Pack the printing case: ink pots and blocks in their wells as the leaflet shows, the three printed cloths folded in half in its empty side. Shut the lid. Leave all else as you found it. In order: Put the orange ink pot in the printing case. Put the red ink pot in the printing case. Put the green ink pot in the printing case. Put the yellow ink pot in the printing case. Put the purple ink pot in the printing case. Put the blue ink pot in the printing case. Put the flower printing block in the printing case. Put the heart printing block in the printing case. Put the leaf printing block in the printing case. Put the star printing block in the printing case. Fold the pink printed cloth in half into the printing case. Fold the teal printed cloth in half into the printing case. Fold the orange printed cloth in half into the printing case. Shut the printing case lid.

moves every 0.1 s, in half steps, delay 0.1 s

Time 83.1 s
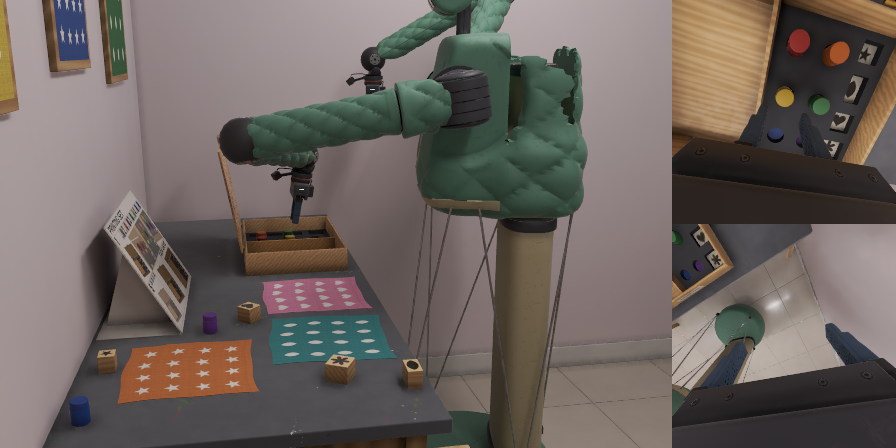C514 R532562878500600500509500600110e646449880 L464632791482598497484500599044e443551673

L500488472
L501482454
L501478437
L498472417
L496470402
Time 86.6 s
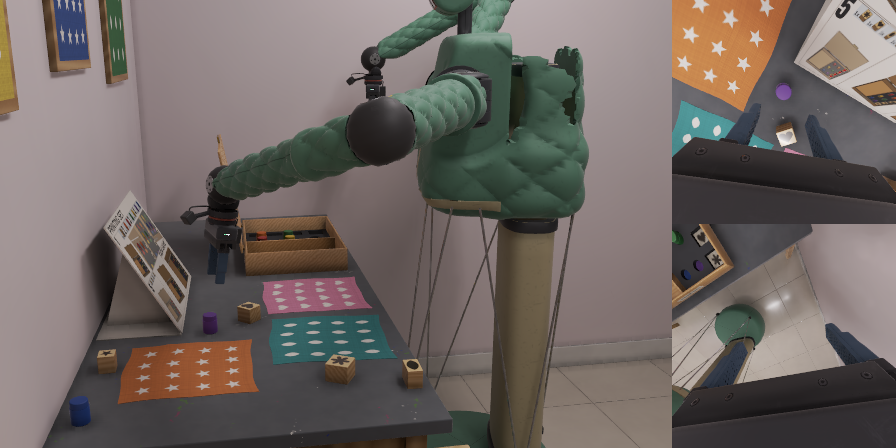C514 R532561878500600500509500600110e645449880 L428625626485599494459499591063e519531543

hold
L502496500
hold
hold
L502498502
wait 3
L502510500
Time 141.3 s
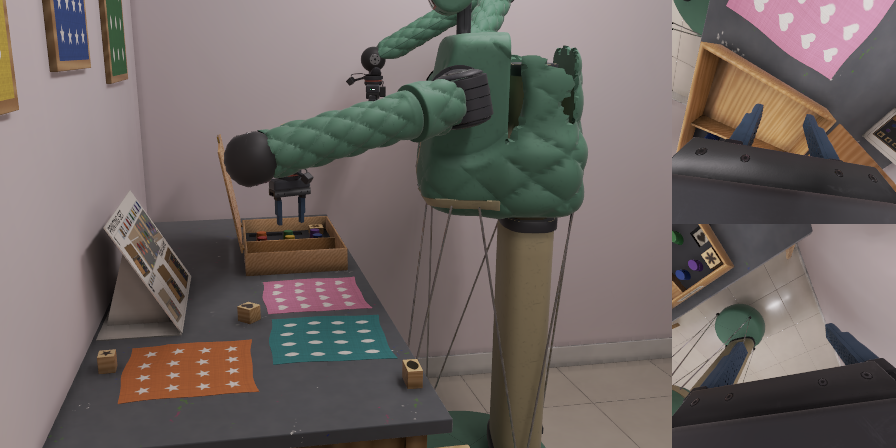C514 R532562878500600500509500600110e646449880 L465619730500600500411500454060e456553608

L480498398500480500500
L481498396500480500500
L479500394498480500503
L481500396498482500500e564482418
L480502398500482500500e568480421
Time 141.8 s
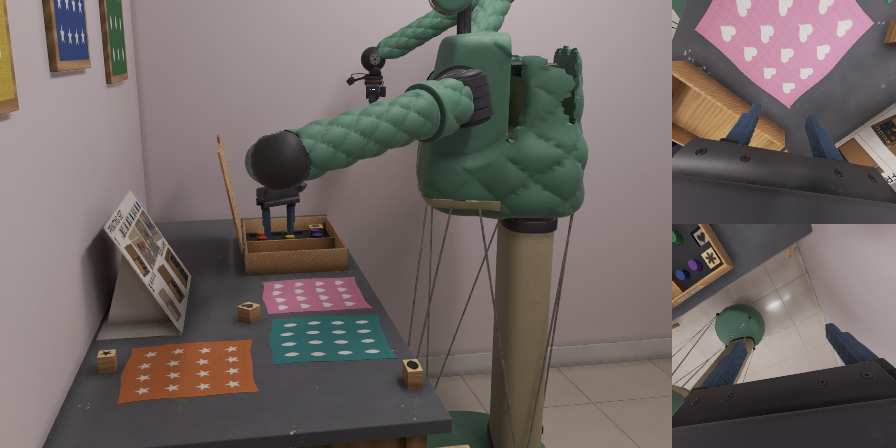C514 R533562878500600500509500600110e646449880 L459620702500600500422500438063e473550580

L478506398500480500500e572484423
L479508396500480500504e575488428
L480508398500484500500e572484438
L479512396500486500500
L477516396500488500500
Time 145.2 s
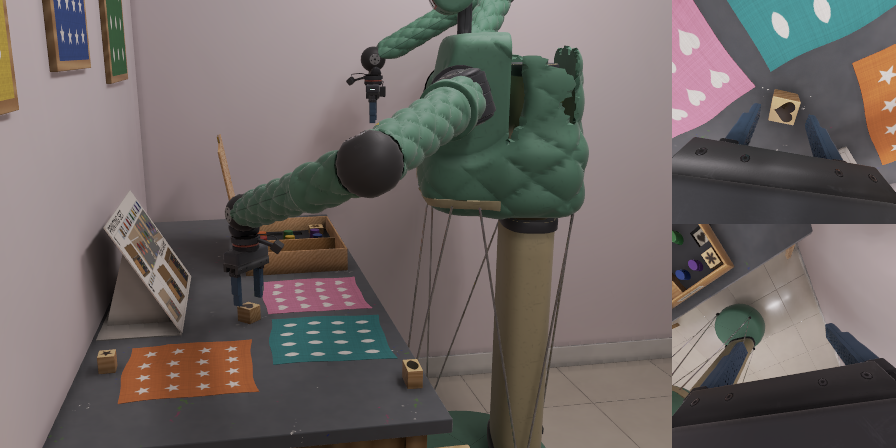C514 R532561878500600500509500600110e645449881 L445645642500600500443500418063e515546547

L502520500
L500512500
L500506500
hold
hold
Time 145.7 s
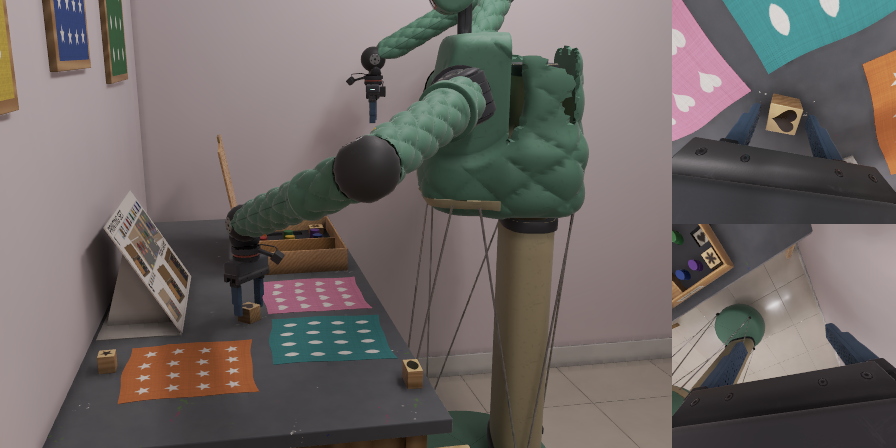C514 R532561878500600500509500600110e645449881 L445651642500600500443500418063e514548548

L502498498500500500468
hold
hold
hold
hold
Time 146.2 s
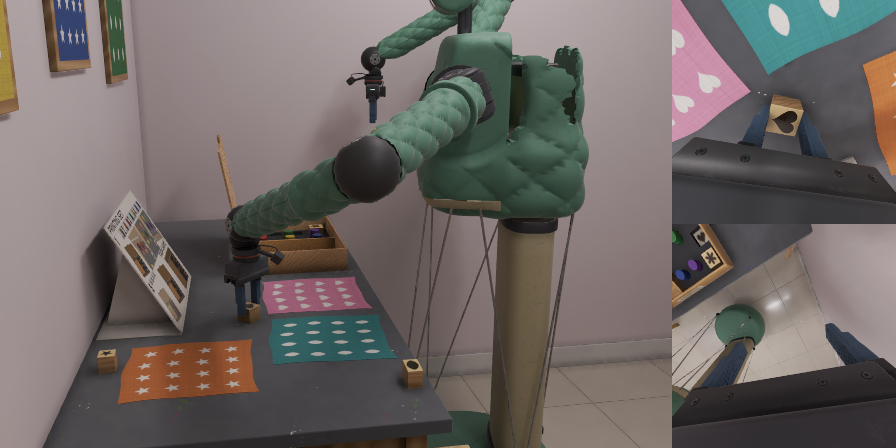C514 R532561878500600500509500600110e645449881 L445651642500600500443500418039e514548548

hold
L502482500e494488501
L502464500500500500490e498482498
L502446502
L503432507
L505418519
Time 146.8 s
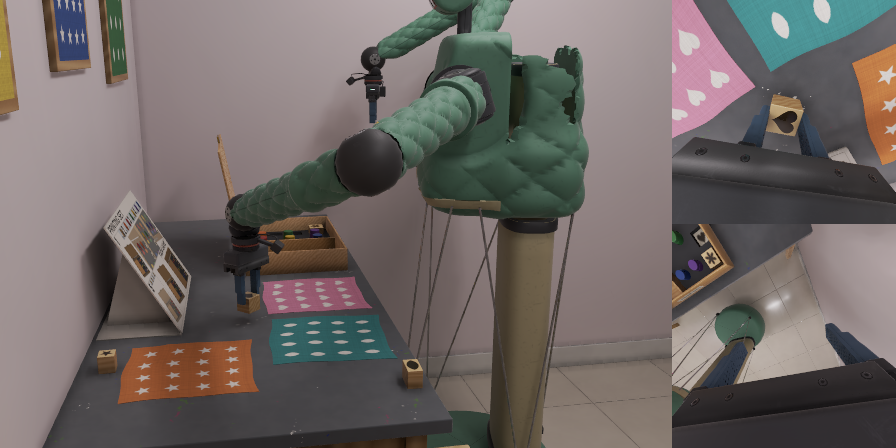C514 R532561878500600500509500600110e645449881 L445642642500600500443500418039e514545547

L511410538500502500500
L515428563500508500500
L518446585500514500500e443500532
L518468596500514500500e427506546
L520482600500512500500e424512550
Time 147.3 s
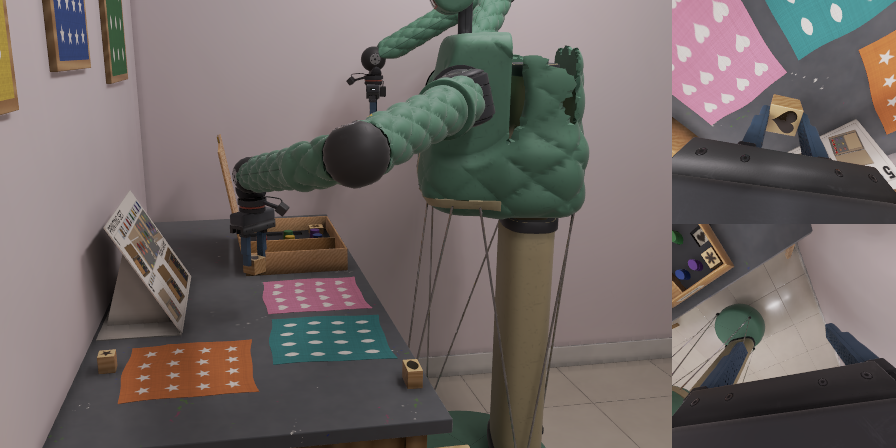C514 R533561878500600500509500600110e645449881 L448624658500600500437499422039e509542549

L523486604500514500500e419514557
L522486602502514500500e420514563
L522488600502512500500e421518569
L520490602500512500500e421520571
L518492602500512500500e420516581
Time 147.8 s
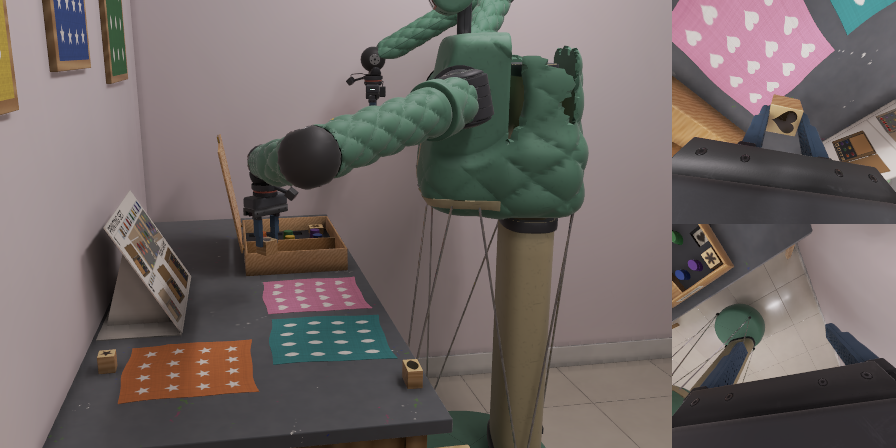C514 R532562878500600500509500600110e645449880 L453621687500600500428499430039e488546565

L518494602502512500500
L516494601502514500500
L515496603500516500500
L516496601500518500500e433512599
L514496601502518500500e439508600
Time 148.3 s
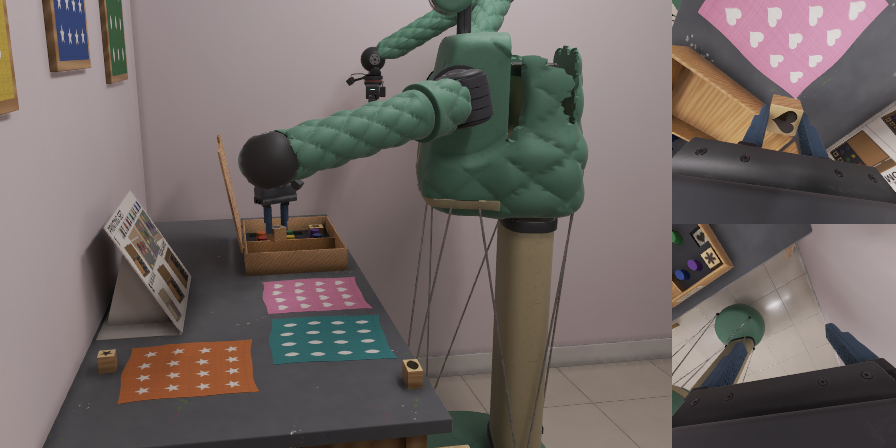C514 R532562878500600500509500600110e645449880 L457620716500600499419499441039e467551588

L513498603502516500500
L514500601502516500500
L511498605502516500500
L510500600500516500500
L511500603500516500500e464506612
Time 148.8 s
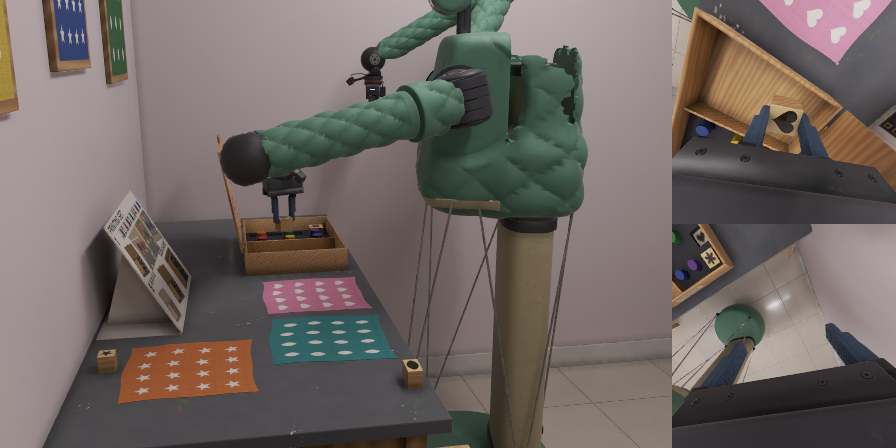C514 R532562878500600500509500600110e646449880 L460620745500600500411500455039e453554616

L512500601502516500500
L512500601502516500500
L512500601502516502500
L511498603500518502500
L509500602500518500500
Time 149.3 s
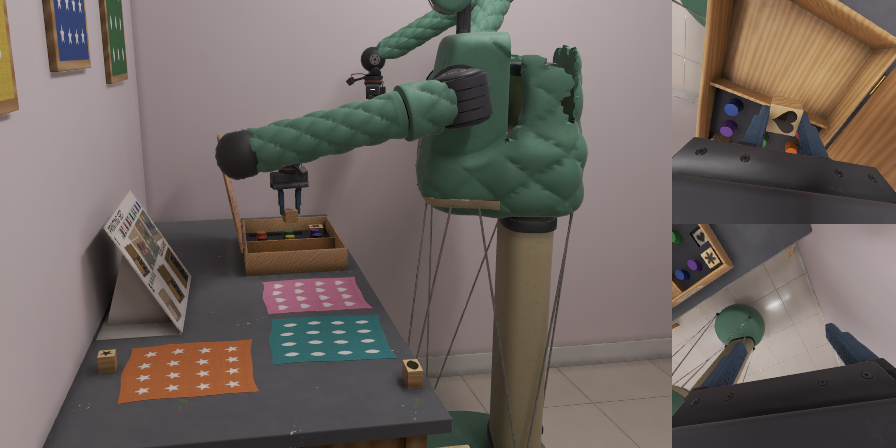C514 R532562878500600500509500600110e646448880 L463621774500600500405500469039e445556646

L508500600502514500500
L505500602502510500500
L503500604502508500500
L503502604502506500500
L501502601502506502500
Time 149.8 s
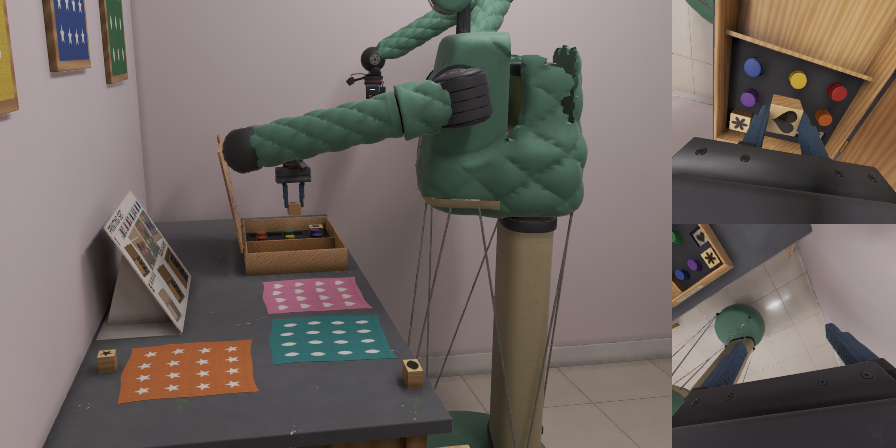C514 R532562878500600500509500600110e646448880 L464622803501600499402501480039e444557676

L498506597502506502500
L498524581
L500544555502504500500
L500550526
L499548506
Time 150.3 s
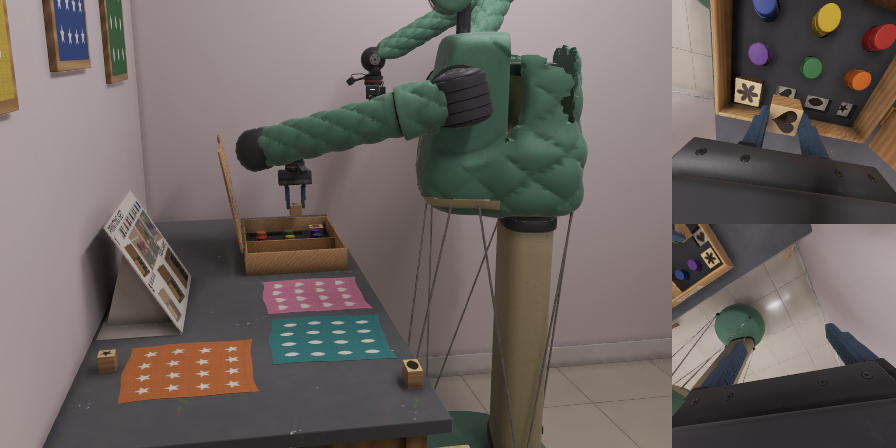C514 R532562878500600500509500600110e646448880 L464630825501600500401501485039e449560699

L500538498
L500526498
L502512498
hold
hold
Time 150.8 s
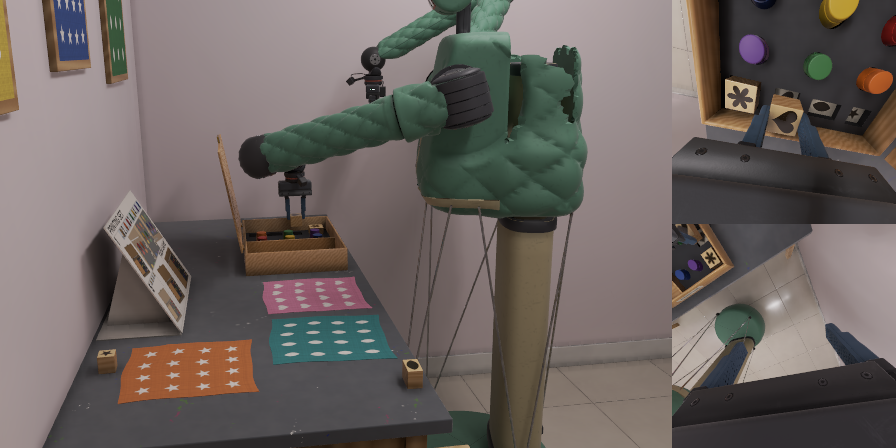C514 R533562878500600500509500600110e646448880 L463638825500600500401500485039e450565700

hold
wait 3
L501496496
hold
hold
hold
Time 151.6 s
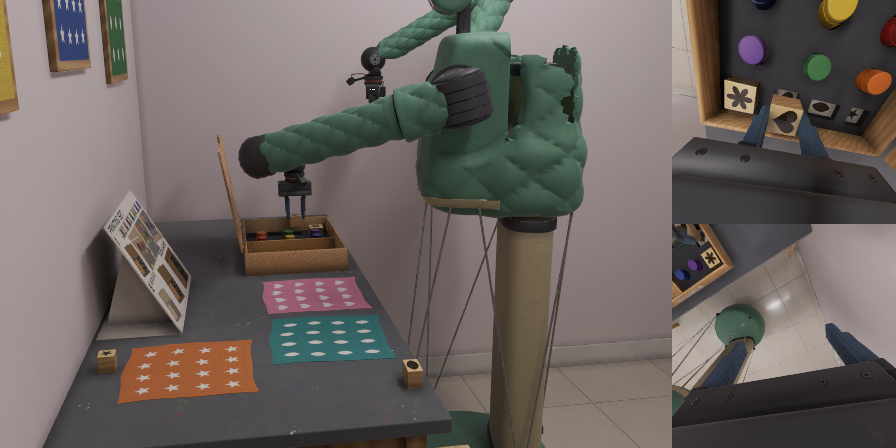C514 R532562878500600500509500600110e646448880 L463638825500600500401500485039e450565700

L502500498
L502504498500500502500
L500506498
L500506498
L500506498
L500506498
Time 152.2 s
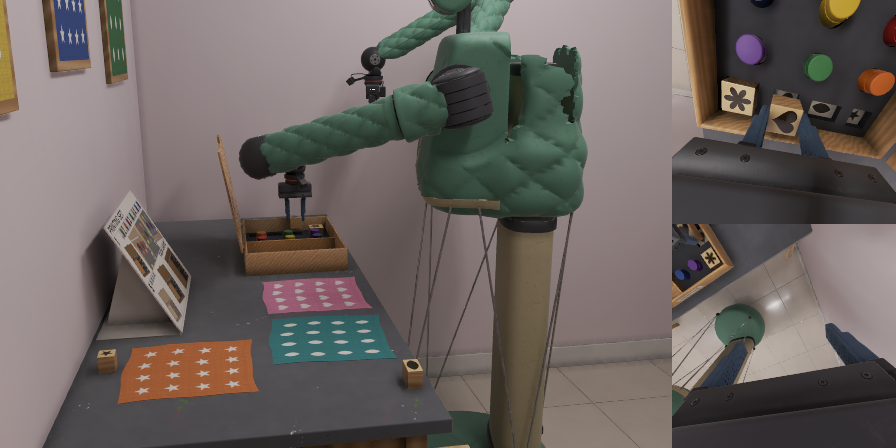C514 R532562878500600500509500600110e646448880 L463640825500600500401500485039e451566700

L500506498
L502506498
L502506498
L502506498
L500506498
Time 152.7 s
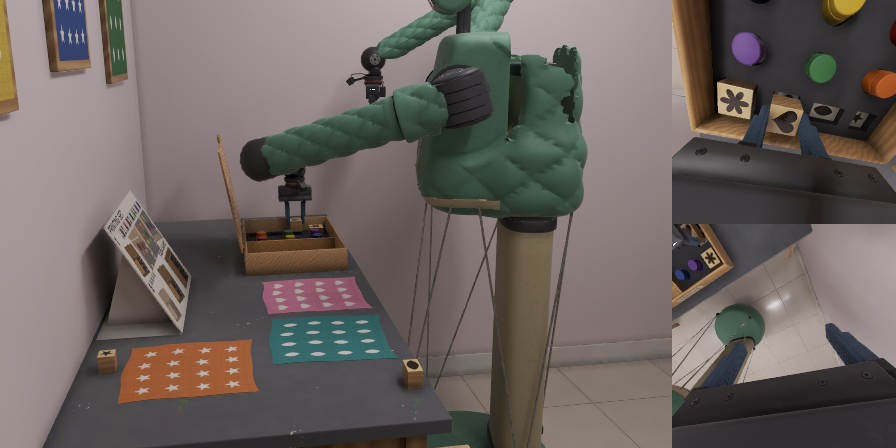C514 R532562878500600500509500600110e646448880 L463643825500600500401500485039e451567700

L500506498
L502506498
L502508498
L503508496
L503506496
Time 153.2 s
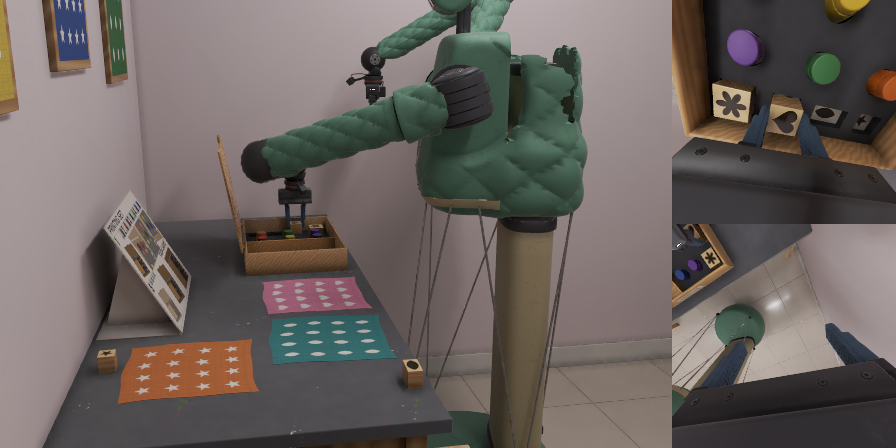C514 R532562878500600500509500600110e646448880 L463646825500600500401500485039e452568701

L500506498
L500506498
L502506498
L502504498
hold
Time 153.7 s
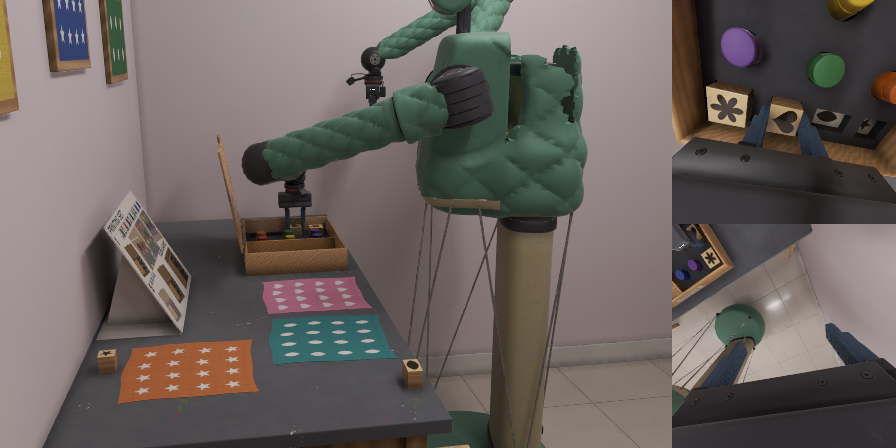C514 R532562878500600500509500600110e646448880 L463648825500600500401500485039e452570701

hold
hold
L502498498500500500510
hold
hold
hold
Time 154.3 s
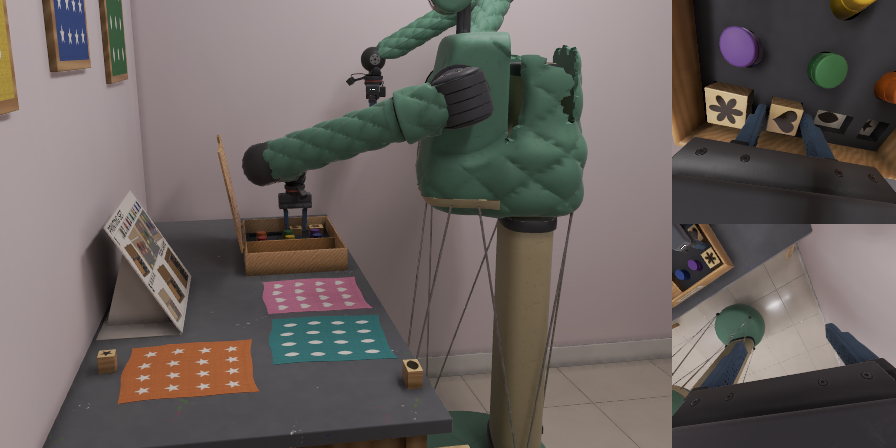C514 R532562878500600500509500600110e646448880 L463649825500600500401500485049e452570701

L501488496
L501474496
L502458498
L502442498
L502432498
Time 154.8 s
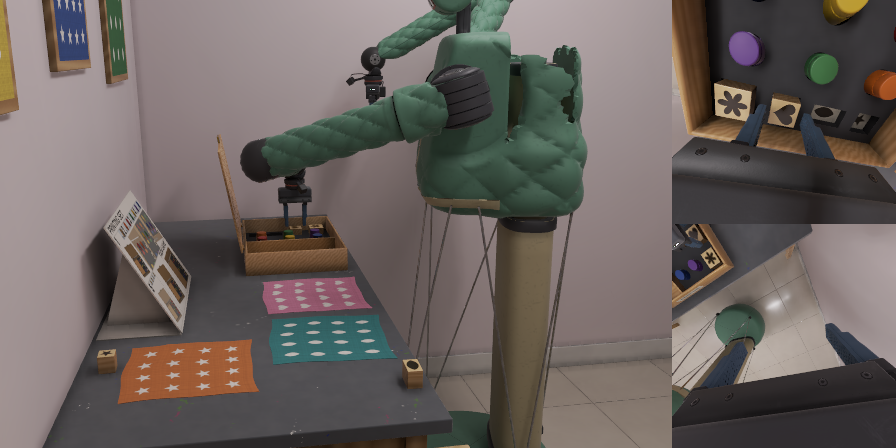C514 R532562878500600500509500600110e646448880 L463643825500600500401500485049e451568700

L502428498
L502446498
L500472498
hold
L502498498
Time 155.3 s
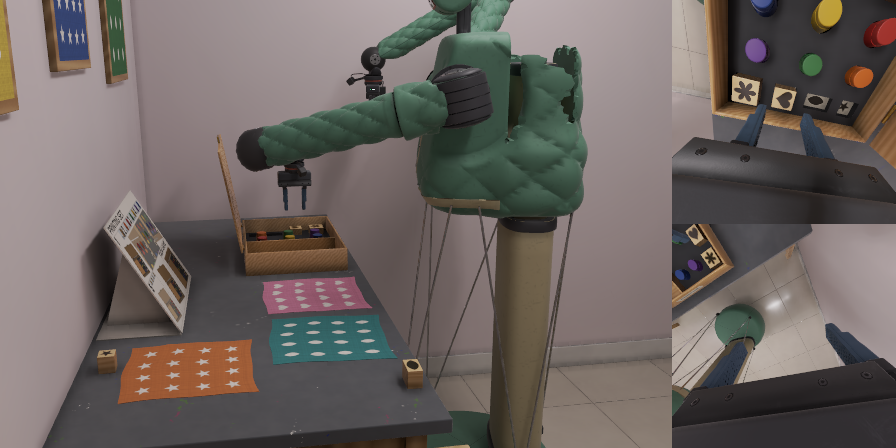C514 R533562878500600500509500600110e646448880 L463630825500600500401500485049e449560700

hold
hold
L502492484
L501488466
L498486447
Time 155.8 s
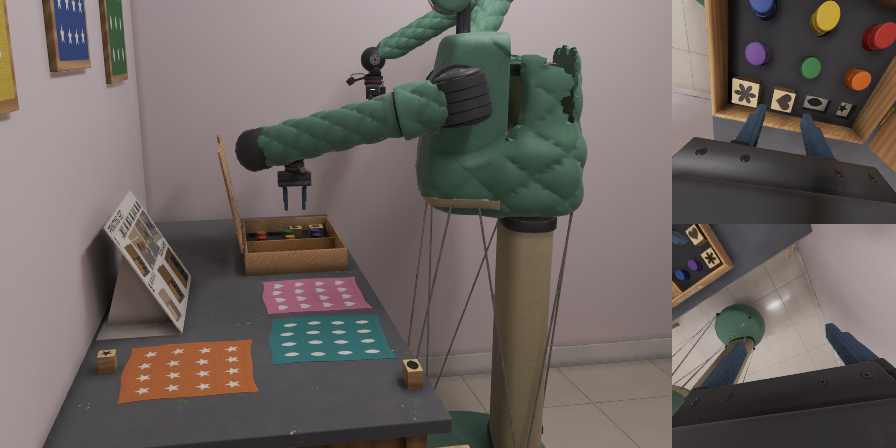C514 R532562878500600500509500600110e646448880 L463630823500600500401500485049e449560699

L498482433
L496476415
L496472400
L495472392
L497476393
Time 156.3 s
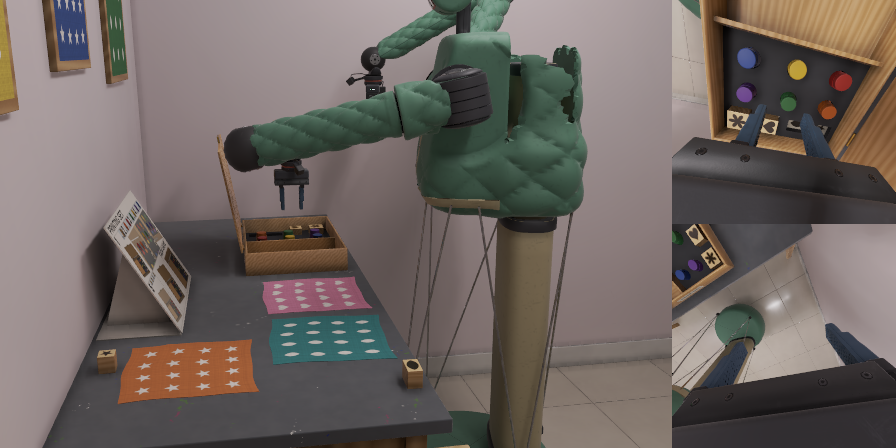C514 R532562878500600500509500600110e646448880 L462624801499600500401499485049e444557679

L497480394
L495482392
L493484392
L493488394
L493490394
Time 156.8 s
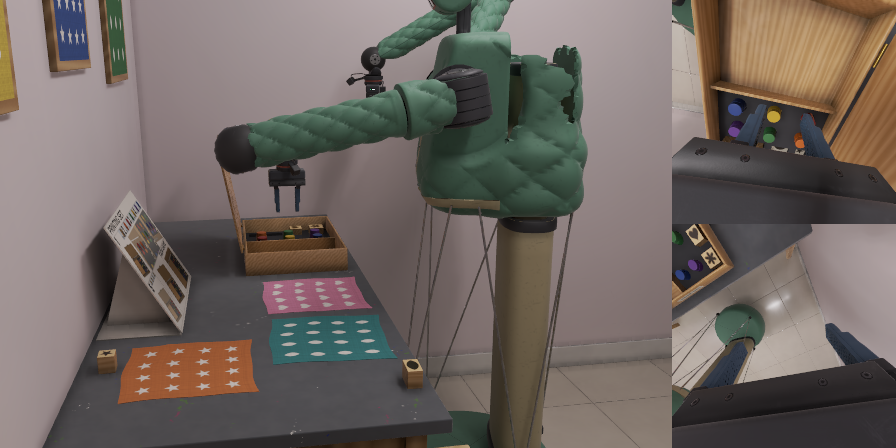C514 R533562878500600500509500600110e646448880 L460620772499600500401499485049e444553650

L494492390
L495494392
L493496392e528486401
L493496392e533482398
L493496394
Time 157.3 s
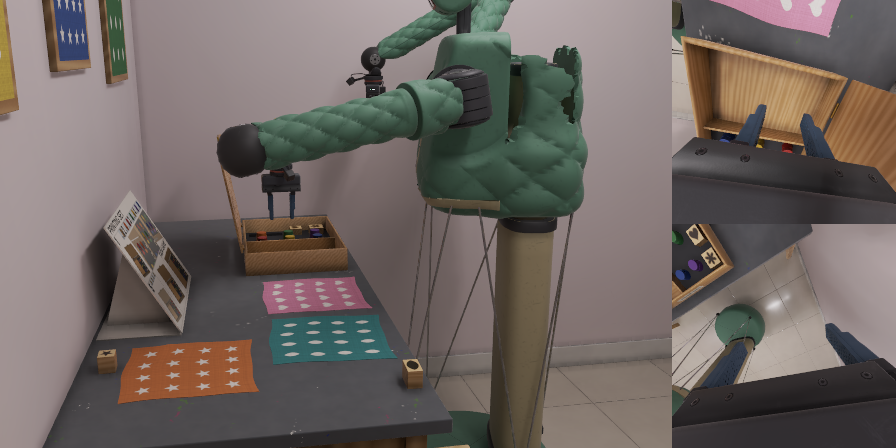C514 R533562878500600500509500600110e646449880 L458619742499600500401499485049e451550620

L491496392
L493496394
L495496392
L493496394e558480409
L493496392e564478410
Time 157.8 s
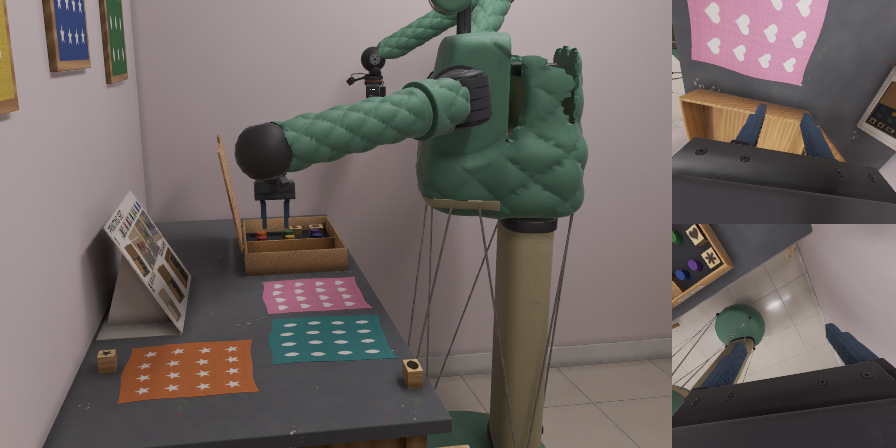C514 R532562878500600500509500600110e646449880 L456618713500600500401500485049e465546591

L493496392e569484415
L497498393500502500500e575486416
L499496395e576484424
L502496391
L508498392
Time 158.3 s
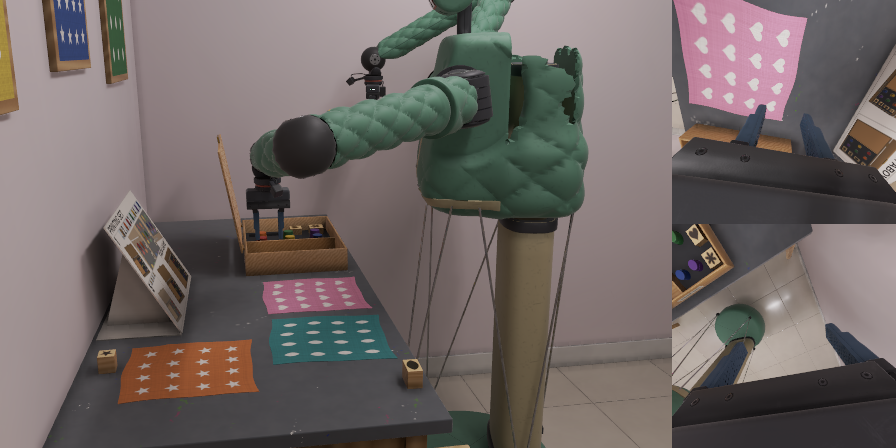C514 R533562878500600500509500600110e646449880 L454617683499600500401499486049e486541566

L512498391
L513498395
L519498396e595484443
L523500394e599480448
L529500395e602484454
